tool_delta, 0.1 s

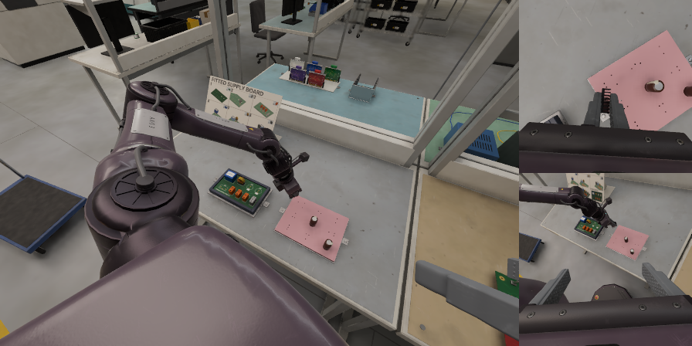R 209 209 57, -23 74 64, 97 22 9, 110. L 130 634 466, 39 91 16, 38 0 -92, 12. Base. Camera 741, 0 75 66, 100 0 0

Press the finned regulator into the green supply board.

R500500500500500500500 L466467483517500463488 B500500500
